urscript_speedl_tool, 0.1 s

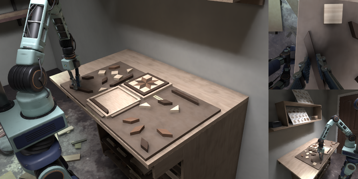R -417 688 1296, 0 100 0, 52 0 85, 19. Base. Camera 736, -5 50 86, 100 10 0

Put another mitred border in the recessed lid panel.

speedl(in_tool([0.000, 0.000, 0.000, 0.00, 0.00, 0.00]), a=5)
rq_move(235)
set_base([0.000, 0.000, 0.00])
